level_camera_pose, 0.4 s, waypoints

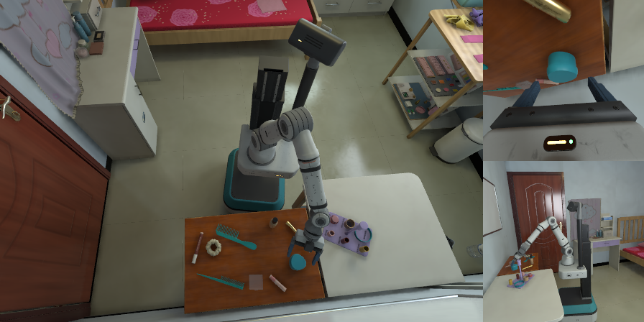R 280 1119 100, -20 77 -61, 95 1 -31, 97. Base. Camera 1194, 2 90 44, 100 -2 0
R570780275480577439595501469097 B500500500

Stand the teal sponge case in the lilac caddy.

R569789272480576439595500469097
